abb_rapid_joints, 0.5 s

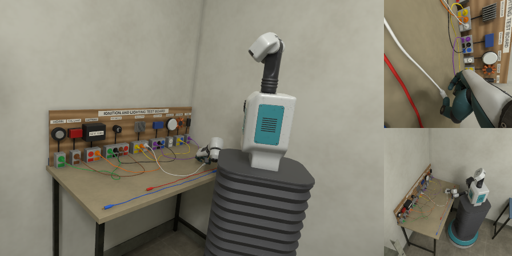R joints -29 14 128 -34 -77 20, 244 -403 16, -21 -56 -80, 94 -35 0, 10, tips 18 29 106, 17 64 108, 7 43 74, -10 40 66, -22 39 60. Torso joints 339. Base. Camera 161 1041 555, 13 -97 -22, -98 -15 12
MoveAbsJ [-29.0,14.5,127.5,-34.4,-76.8,20.3], vmax, fine, tool0;
g_MoveTo 9.5;
Set_thumb [18.0,29.4,106.3];
Set_index [17.5,64.5,108.0];
Set_middle [6.7,43.3,73.7];
Set_ring [-10.0,40.1,65.8];
Set_little [-21.6,38.8,59.9];
Set_torso [339.2];
Set_base [0.0,0.0,0.0];

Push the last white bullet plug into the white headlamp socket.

MoveAbsJ [-29.5,13.3,123.9,-35.9,-72.7,22.0], vmax, fine, tool0;
g_MoveTo 1.4;
Set_thumb [18.0,34.4,106.3];
Set_index [18.8,57.6,107.8];
Set_middle [6.7,43.4,73.8];
Set_ring [-10.0,40.2,65.8];
Set_little [-21.4,38.7,60.0];
Set_base [-0.1,0.0,0.0];
